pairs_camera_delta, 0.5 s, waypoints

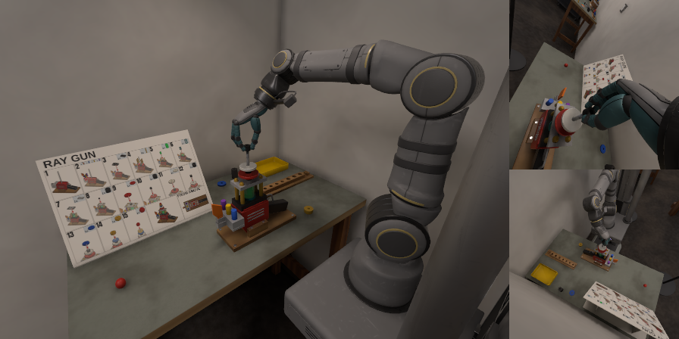R -21 -63 629, 2 90 44, -99 7 -9, 10, tips 13 26 105, 20 48 105, 5 49 105. Base. Camera 507, -3 -89 -45

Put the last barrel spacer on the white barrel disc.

position x=+1 y=+13 z=+6 grip=-10 thumb thumb_x=+1 thumb_y=+11 thumb_z=-3 index index_x=-1 index_y=-6 index_z=-2 middle middle_x=+1 middle_y=-4 middle_z=-2 | base forward=+0 left=+0 turn_left=+0.0
